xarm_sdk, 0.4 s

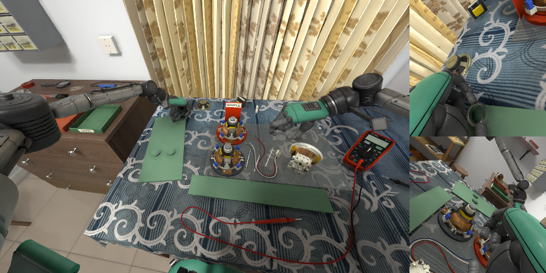R 543 -75 106, -9 33 -94, -26 90 34, 22, tips 17 21 106, 17 73 108, 6 44 74, -10 40 66, -22 39 59. L 661 324 6, 2 -1 -100, -83 56 -2, 18, tips 17 -23 107, 17 -68 108, 6 -44 66, -10 -40 59, -21 -39 53. Base. Head 18 36. Camera 171 27 474, 63 25 -73, 30 -95 -6
right.set_servo_cartesian([543.1, -75.3, 106.0, 159.8, 0.0, -164.2])
right.set_gripper_position(192)
right.move_thumb(16.8, 21.4, 106.2)
right.move_index(16.7, 72.6, 107.6)
right.move_middle(6.3, 43.6, 74.0)
right.move_ring(-10.0, 40.0, 65.7)
right.move_little(-21.5, 38.8, 59.2)
left.set_servo_cartesian([661.1, 323.5, 6.4, -178.7, 0.4, -124.4])
left.set_gripper_position(156)
left.move_thumb(16.9, -23.4, 106.8)
left.move_index(17.2, -68.5, 108.0)
left.move_middle(6.3, -43.5, 66.2)
left.move_ring(-9.6, -40.1, 59.0)
left.move_little(-21.1, -39.1, 53.5)
base.move(0.0, 0.0, 0.0)
head.move(18.0, 35.9)

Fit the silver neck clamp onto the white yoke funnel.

right.set_servo_cartesian([543.0, -75.3, 106.1, 159.8, 0.0, -164.2])
right.set_gripper_position(195)
right.move_thumb(16.8, 21.2, 106.3)
right.move_index(16.2, 73.1, 107.6)
right.move_middle(6.3, 43.2, 73.9)
right.move_little(-21.1, 38.9, 58.6)
left.set_servo_cartesian([661.2, 323.5, 29.7, -178.7, 0.4, -124.4])
left.set_gripper_position(25)
left.move_thumb(17.3, -28.1, 105.3)
left.move_index(18.1, -62.5, 106.0)
left.move_middle(6.3, -44.5, 63.0)
left.move_ring(-10.1, -41.5, 56.8)
left.move_little(-21.0, -40.0, 52.5)
base.move(0.1, 0.0, 0.0)
